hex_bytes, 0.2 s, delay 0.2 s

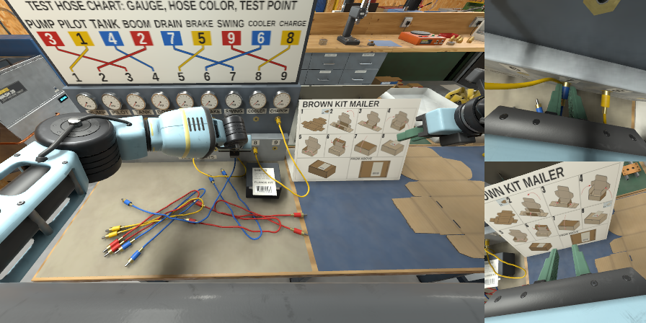R 439 286 358, 0 82 58, 100 0 0, 26. L -27 465 496, -2 84 55, 100 1 2, 14. Base. Head 0 47. Camera 549, 0 73 68, 100 0 0

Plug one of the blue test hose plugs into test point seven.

800800800800800800C267DB8097E9800800800FFF8067FF7FF800800
